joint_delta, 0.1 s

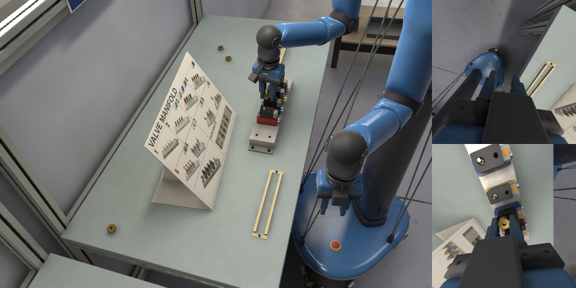R joints -25 -10 118 0 -108 148, 337 -96 110, 0 0 -100, -84 54 0, 25. L joints 41 -11 125 0 -113 34, 284 393 140, 0 0 -100, 97 -26 0, 36. Torso joints 831. Base. Camera 564 875 953, -2 -68 -73, -99 12 -9

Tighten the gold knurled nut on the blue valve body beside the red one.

R500500500500501500515 B500500500
